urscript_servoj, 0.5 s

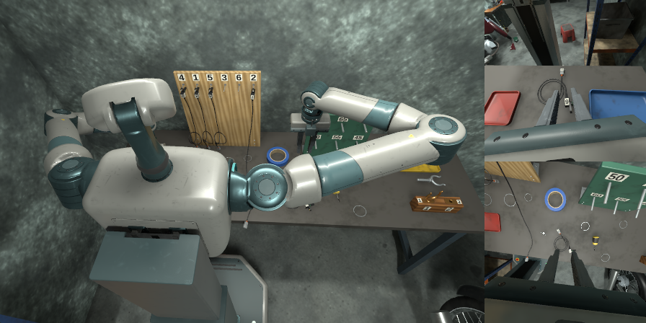R joints 121 76 -123 135 93 -83 57, 405 -388 306, 0 0 -100, 0 -100 0, 30. L joints 72 42 -111 89 115 -82 -130, 400 262 66, -70 -14 -70, -20 98 0, 30. Torso joints 839. Base. Camera -282 -230 1131, 60 7 -80, 6 -100 -5
servoj([2.1084, 1.3333, -2.1396, 2.3634, 1.6202, -1.4510, 0.9915]) # right
rq_move(195) # right
servoj([1.2584, 0.7409, -1.9423, 1.5609, 2.0128, -1.4334, -2.2610]) # left
rq_move(195) # left
set_torso([0.839])
set_base([0.000, 0.000, 0.0000])

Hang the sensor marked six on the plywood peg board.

servoj([1.2556, 0.7290, -1.9455, 1.5510, 2.0028, -1.4372, -2.2679]) # left
set_base([0.000, 0.000, -0.0001])
